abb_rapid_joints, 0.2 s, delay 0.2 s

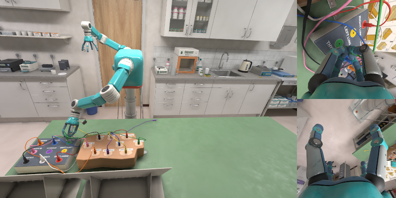R joints 104 45 -53 91 113 -115 -13, 398 -125 1394, -1 0 -100, 0 100 0, 126, tips 0 -73 123, 72 0 123, 0 72 123, -72 0 123. L joints 16 75 -44 99 -152 78 158, 383 626 958, 19 64 -74, -52 71 48, 2, tips 0 11 120, 4 0 123, 0 -5 122, -14 0 122. Torso joints 614. Base. Camera -63 1352 1625, -9 -88 -47, -100 8 5
T_ROB_R: MoveAbsJ [104.0,44.8,-53.1,90.6,112.9,-115.4,-13.1], vmax, fine, tool0;
T_ROB_R: g_MoveTo 126.1;
T_ROB_R: Set_thumb [0.0,-72.6,123.2];
T_ROB_R: Set_index [72.4,0.0,123.3];
T_ROB_R: Set_middle [0.0,72.4,123.3];
T_ROB_R: Set_ring [-72.4,0.0,123.3];
T_ROB_L: MoveAbsJ [16.4,75.3,-44.2,99.0,-151.9,77.6,157.6], vmax, fine, tool0;
T_ROB_L: g_MoveTo 2.2;
T_ROB_L: Set_thumb [0.0,11.0,120.3];
T_ROB_L: Set_index [3.9,0.0,122.7];
T_ROB_L: Set_middle [0.0,-4.6,121.6];
T_ROB_L: Set_ring [-14.4,0.0,121.8];
Set_torso [613.7];
Set_base [0.0,0.0,0.0];

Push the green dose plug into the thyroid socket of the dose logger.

T_ROB_R: Set_thumb [0.0,-72.5,123.2];
T_ROB_R: Set_middle [0.0,72.3,123.3];
T_ROB_L: MoveAbsJ [15.6,74.3,-44.6,98.6,-153.2,77.1,158.4], vmax, fine, tool0;
T_ROB_L: g_MoveTo 0.0;
T_ROB_L: Set_thumb [0.0,-9.0,106.3];
T_ROB_L: Set_index [-29.2,0.0,90.7];
T_ROB_L: Set_middle [0.0,26.4,92.6];
T_ROB_L: Set_ring [17.6,0.0,96.8];
